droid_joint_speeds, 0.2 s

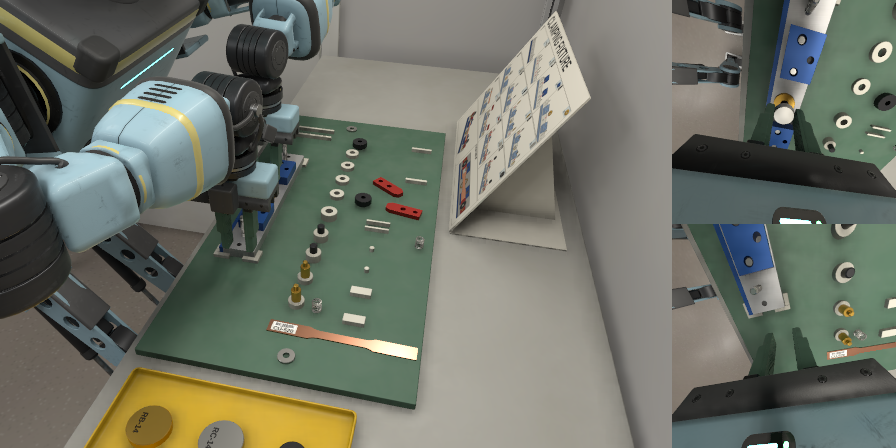R joints 133 50 -95 132 97 -88 -9, 384 -191 894, 0 -1 -100, 100 0 0, 25. L joints 138 12 -99 116 -78 78 12, 363 -11 894, 0 -1 -100, 100 0 0, 27. Torso joints 337. Base. Camera 633 -755 1385, -15 78 -61, 98 21 3

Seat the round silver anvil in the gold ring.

[0.00, 0.00, 0.00, 0.00, 0.00, 0.00, 0.00, 0.77, -0.05, -0.02, -0.05, -0.01, -0.07, -0.04, 0.02, 1.00, 0.000, 0.000, 0.000, 0.00]
